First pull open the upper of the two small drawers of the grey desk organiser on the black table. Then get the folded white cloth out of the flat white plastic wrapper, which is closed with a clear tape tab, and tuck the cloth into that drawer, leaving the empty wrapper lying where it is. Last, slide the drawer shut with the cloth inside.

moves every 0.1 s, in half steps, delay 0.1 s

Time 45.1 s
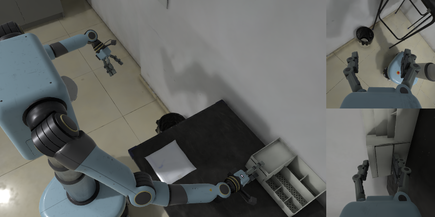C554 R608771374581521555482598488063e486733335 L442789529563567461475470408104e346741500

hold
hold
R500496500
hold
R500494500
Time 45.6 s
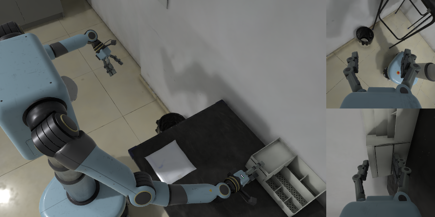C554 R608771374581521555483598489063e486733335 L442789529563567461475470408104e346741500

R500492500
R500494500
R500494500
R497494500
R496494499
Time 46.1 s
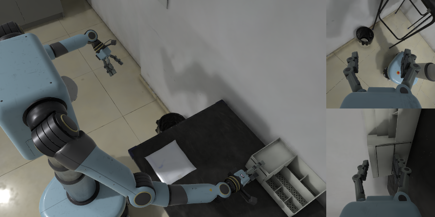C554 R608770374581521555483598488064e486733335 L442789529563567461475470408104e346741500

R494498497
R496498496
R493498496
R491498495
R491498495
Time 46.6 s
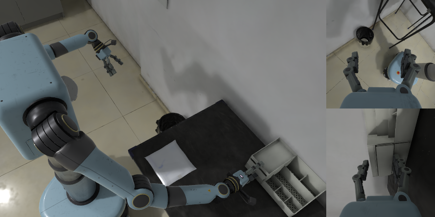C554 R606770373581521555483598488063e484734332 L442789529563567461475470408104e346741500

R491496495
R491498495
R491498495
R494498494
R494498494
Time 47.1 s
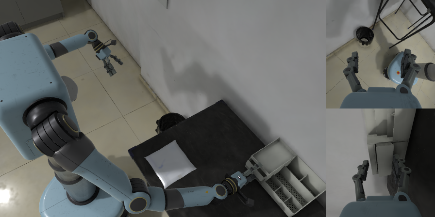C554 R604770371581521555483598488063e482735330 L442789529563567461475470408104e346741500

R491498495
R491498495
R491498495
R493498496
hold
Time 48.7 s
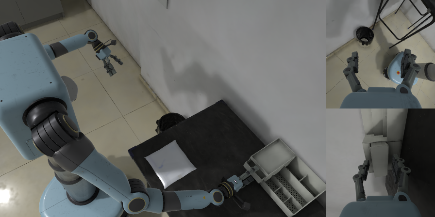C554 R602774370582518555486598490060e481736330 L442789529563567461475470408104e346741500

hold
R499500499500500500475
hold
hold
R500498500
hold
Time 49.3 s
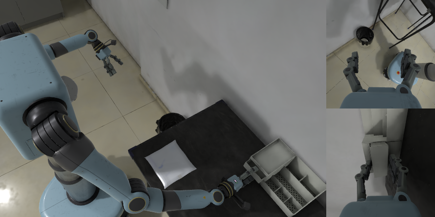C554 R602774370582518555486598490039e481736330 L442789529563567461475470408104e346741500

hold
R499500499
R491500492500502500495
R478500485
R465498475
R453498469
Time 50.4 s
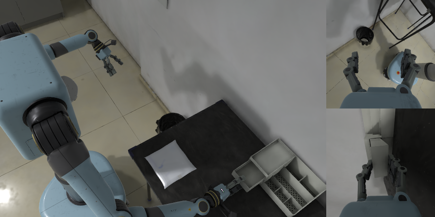C554 R585774359582518554485598490039e464736308 L442789529563567461475470408104e346741500

R477498484
R490498493
R496498499
hold
hold
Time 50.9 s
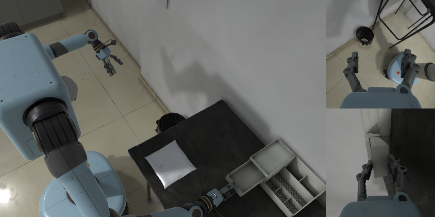C554 R581774356582518555485598490039e462735305 L442789529563567461475470408104e346741500

hold
hold
hold
R499496499
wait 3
R501498501501500499521 L514500474486500503460
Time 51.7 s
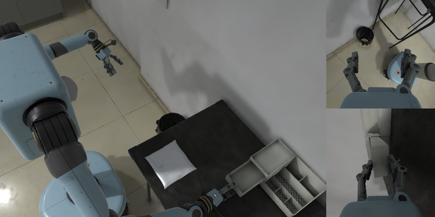C554 R580774355582518555485598490039e462735304 L442789529563567461475470408104e346741500

R500498500 L529502450470498508460
R496500496 L537502438466498509460
R487500490 L535500440466498509460
R467494482 L533500440465498508471
R449492479499498501460 L533500440463500509500
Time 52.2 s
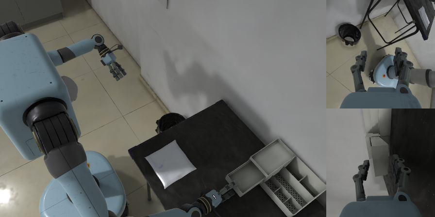C554 R578774354582517555486599490060e461734303 L450790516560559445480445419064e355745496

R440492493493488507460 L535500440465500508500
R438494516489476512460 L535500440466498509500
R439494533486470514460 L534500441466498509500
R437494537485470516463 L534500441465498508500
R437494537485468516500 L534500441465498508500
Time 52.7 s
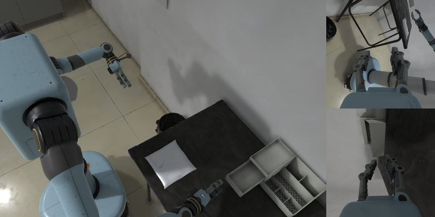C554 R562772357570529565480596479016e456724289 L460790499556543429486421441056e367749489

R437494537485468516500 L534500441466500509500
R437496537483468517500 L534500441466500509500
R437498540483468517500 L535500443466498509500
R437500540485468519500 L534498444466498509500
R436504538485468519500 L533500443466498509500
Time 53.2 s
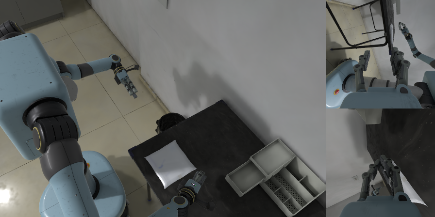C554 R545772367544548576475587459000e460712283 L469791484554522419494405470056e379750483

R436508538483468517500 L535500443465498508500
R436510538483468517500 L535500443466498509500
R436512538483470517500 L540500438476498508500
R434512537483470517500 L544502434487500505500
R436512535482470516500 L548502430496500502500
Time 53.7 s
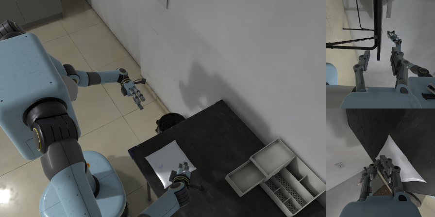C554 R528774378513564576476576440000e461714285 L479791467555503416501400498056e391749477

R439514535483468517500 L551502429
R441516535483468517500 L551504427
R447522532485472516500 L552504428
R464538521490482510500 L551502429
R483552509 L548502432
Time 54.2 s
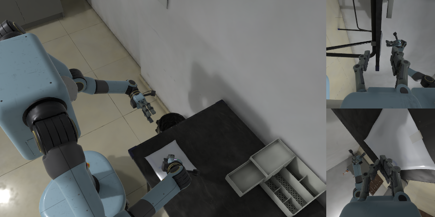C554 R512779386484574566484564425000e459730298 L493792447554502416501400499056e401746467

R494544503 L538502443
R499528501 L527502457
R500512500 L519500471
L516498477
L510502487
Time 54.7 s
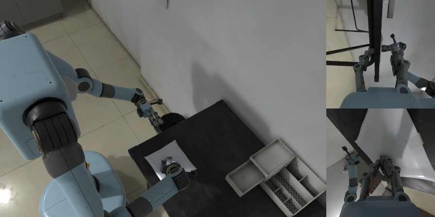C554 R511787387482574565485563424000e456737304 L502792435555502416501400499056e411741463

L504500496
hold
hold
R499502513
R498502531
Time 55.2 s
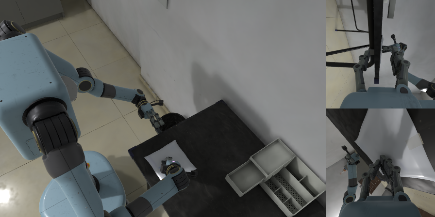C554 R511788387482574565485563424000e456737304 L503792434555502416501400498056e413740463

R496502554
R492502570
R492502578 L500500500
R492502578
R493502577
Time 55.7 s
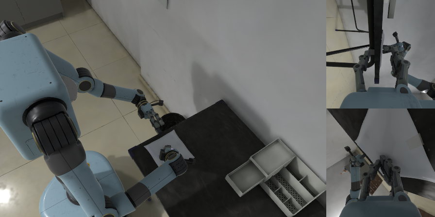C554 R510788403482574565485563424000e454746319 L503792434555502416501400498056e413740463

R493502574 L500498500500500500460
R494502558 L500498500500500500460
R495502537 L500500500500500500460
R498502517 L499500499500500500460
L500500500500500500464
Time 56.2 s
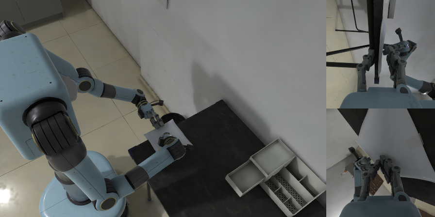C554 R508788418482574565485563424000e452753337 L503792434555502416501400498022e413740463

hold
hold
hold
R501498499
R505482491
R511464483
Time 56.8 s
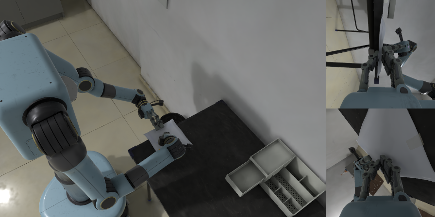C554 R508787418482574565485563424000e452753337 L503792434555502416501400498004e413740463

R523472467
R534492455
R540504447
R537504450
R523502470
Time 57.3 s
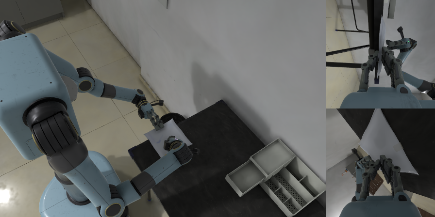C554 R515783409482574565485563424000e459748328 L503792434555502416501400498004e413740463

hold
R500500500
hold
hold
hold
hold
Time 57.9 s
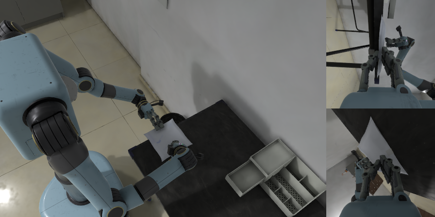C554 R518783405482574565485563424000e461746325 L503792434555502416501400498004e413740463

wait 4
R497514497
R496528496
R497528497
R499518499
R500516500
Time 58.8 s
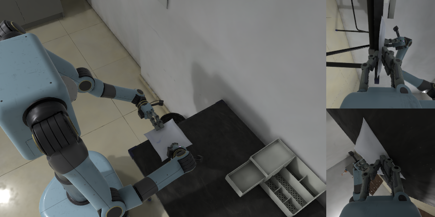C554 R518788405482574565485563424000e459747326 L503792434555502416501400498004e413740463

R499520499
R503522494
R507522487
R508522483
R509522481
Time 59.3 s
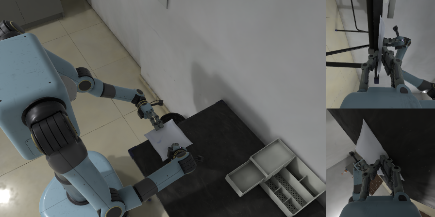C554 R519788404483573566486565425000e460747325 L503792434555502416501400498004e413740463

R509524479
R511524477 L499502504500500500500
R512524476
R514524474
R515526470
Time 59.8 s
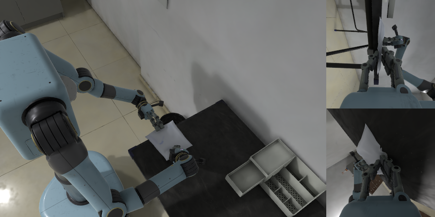C554 R520788402482572567487566426000e461745324 L503792432555501416501400499004e414740463

R515526470
hold
R505526483
hold
hold
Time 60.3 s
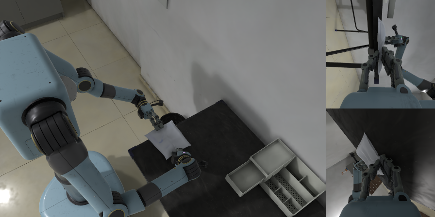C554 R523788399483573567487565426000e463744322 L502792434555502416501400498004e413740463

L504500498
hold
hold
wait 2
R498496493
R498470496494502503500
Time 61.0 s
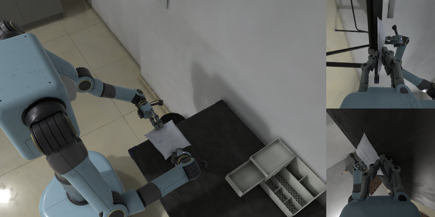C554 R523788399484573566487565425000e463744321 L502792434555502416501400498004e413740463

R499454510501504499500
R493456521505506491500
R492474534511510483500
R493488545516514477500
R490494548518514476500
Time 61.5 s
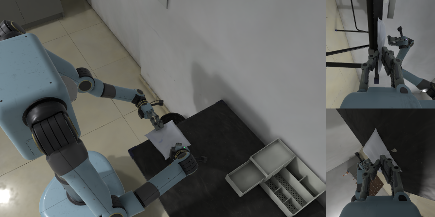C554 R522780402491572569487567427000e461743318 L503792434555502416501400498004e413740463

R490492546515514476500
R495494528510510484500
hold
R500500500501500499500
hold
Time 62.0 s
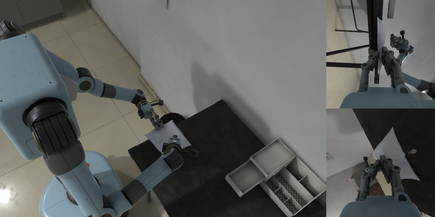C554 R520778411509565576492576436000e451747319 L503792434555502416501400498004e413740463

hold
R497532500 L500500500500500500532
R497558500
R499548501
R500524500
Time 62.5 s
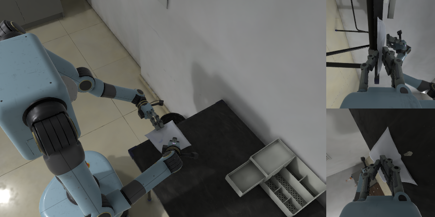C554 R520785411509564576492577436000e449749321 L503792434555502416501400498014e413740464

R499512499 L497498500
R500508494 L496498504
R503506467 L479500530
R507504438 L466500559
R507504421 L457500575
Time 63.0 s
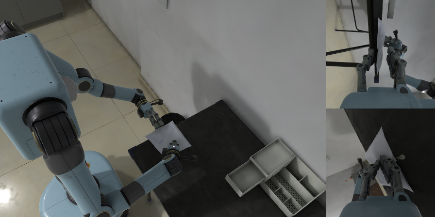C554 R521788409510564576492577436000e449748320 L501792436555502416501400498036e411741464

R508504416 L458498576
R508504414 L457500575
R508504414 L457500575
R508504416 L455500576
R508504416 L459498572
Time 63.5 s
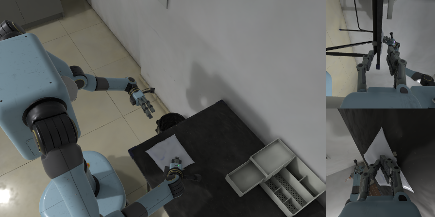C554 R523788387510564576492577436000e452735299 L489792457555502416501400498036e401745472

R508504414 L476498543
R508504414
R509504415 L501500499
R509504415
R508504414 L500500500
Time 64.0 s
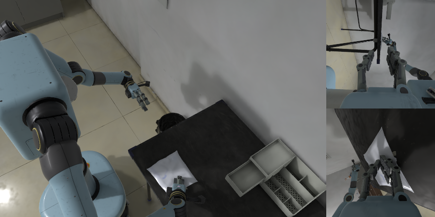C554 R525788365510564576492577437000e457718285 L484792466555502416501400498036e399745478

R508504414
R508504414
R507502421500500500500
R500490445508502500500
R492476473518506498500
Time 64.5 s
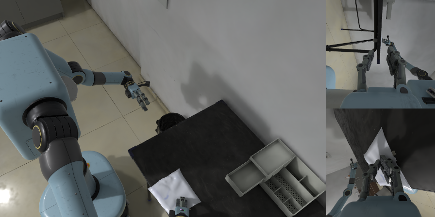C554 R528788343510564577492577437000e460705279 L484792466555502416501400498036e398745478

R487466490525508497500
R483464495527510495534
R466474501525518494500
R445484506521524492500
R429494507518528492500
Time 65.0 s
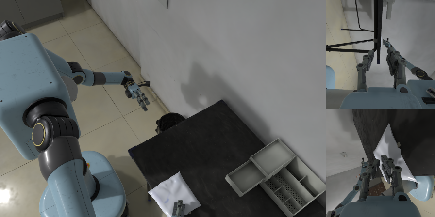C554 R523781339520546587491589455011e460695276 L484792466555502416501400498036e398745478

R424500510517530494500
R424500510517532494500
R424498510515532493500
R424498510515530493500
R427502507517530491500
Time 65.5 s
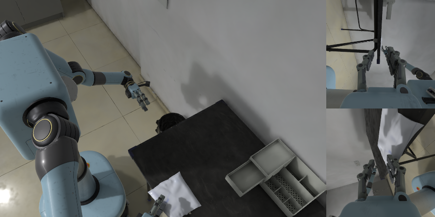C554 R502781342550529582486596474034e441695270 L484792466555502416501400498036e399745478

R441518504515528490500
R455534504515524490500
R468548502514520488500
R477552501512518490500
R487534502508510494500
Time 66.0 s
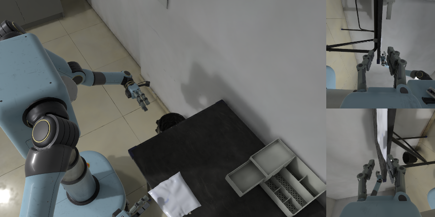C554 R489788342569513571491599490034e413713278 L484792466555502416501400498036e398745478

R496512502
hold
hold
hold
R510500521500508500492
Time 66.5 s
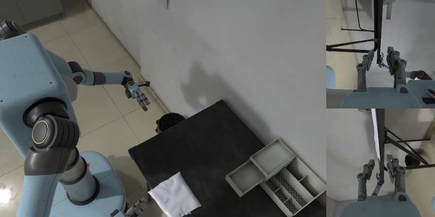C554 R488792343573509568494600494034e408720284 L484792466555502416501400498036e398745478

R522502540500516500500
R526500542499514499500
R525500529
R516500512
R504500504
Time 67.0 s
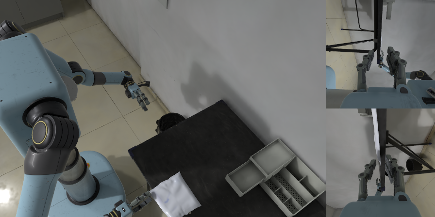C554 R493792350578508561494600495026e405725289 L484792466555502416501400498036e398745478

hold
R500498500
hold
hold
R501500499500502500474
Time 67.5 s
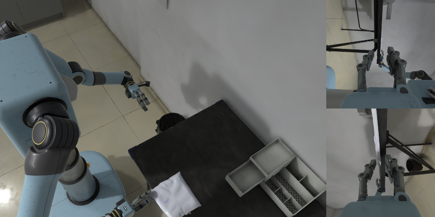C554 R493792351578509562494600494026e405725289 L484792466555502416501400498036e398745478

hold
R501500499500500500500
hold
hold
hold
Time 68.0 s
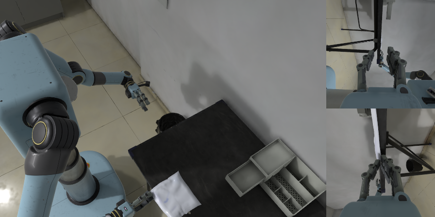C554 R494793350579509561493600495001e406725289 L484792466555502416501400498036e398745478

hold
hold
R514478505513504507500
R527456509526508514500
R534450511529510516500
R534450511530512515500
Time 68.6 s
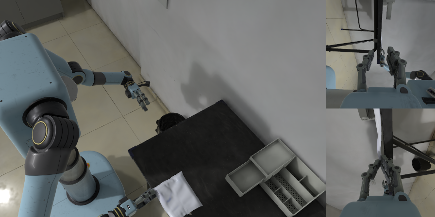C554 R499785352581506559485598509001e408723286 L484792466555502416501400498036e398745478

R534452511530512515500
R536454509531512513500
R538458509531514511500
R540460508530516509500
R540460508530518509500
